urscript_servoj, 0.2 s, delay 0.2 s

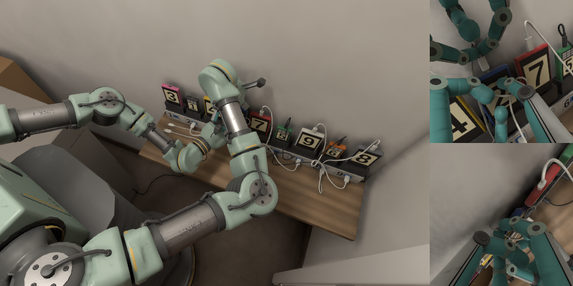R joints 69 29 -62 92 83 -106 -106, 649 -157 1032, 48 4 -87, -85 -21 -48, 13, tips 0 27 99, 8 0 141, -8 0 141. L joints 67 -13 -121 66 9 -95 -109, 628 -169 973, 98 -19 1, -19 -97 17, 10, tips 0 0 147, 16 -10 108, -17 -10 109. Torso joints 449. Base. Camera 197 -426 1705, 36 31 -88, 58 -81 -5
servoj([1.2043, 0.5052, -1.0851, 1.6036, 1.4461, -1.8588, -1.8574]) # right
rq_move(232) # right
set_thumb([0.000, 0.027, 0.099]) # right
set_index([0.008, 0.000, 0.141]) # right
set_middle([-0.008, 0.000, 0.141]) # right
servoj([1.1682, -0.2206, -2.1079, 1.1481, 0.1490, -1.6543, -1.9078]) # left
rq_move(237) # left
set_thumb([0.000, 0.000, 0.147]) # left
set_index([0.016, -0.010, 0.108]) # left
set_middle([-0.017, -0.010, 0.109]) # left
set_torso([0.449])
set_base([0.000, 0.000, 0.0000])

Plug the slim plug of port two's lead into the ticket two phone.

servoj([1.1814, 0.5066, -1.0880, 1.5994, 1.4211, -1.8349, -1.8702]) # right
rq_move(255) # right
set_thumb([0.000, 0.027, 0.098]) # right
set_index([-0.002, -0.001, 0.137]) # right
set_middle([0.002, 0.001, 0.136]) # right
servoj([1.1709, -0.2221, -2.1097, 1.1334, 0.1497, -1.6430, -1.9077]) # left
set_thumb([0.000, 0.001, 0.147]) # left
set_index([0.016, -0.010, 0.109]) # left
set_middle([-0.017, -0.010, 0.108]) # left
set_base([0.000, 0.000, 0.0001])
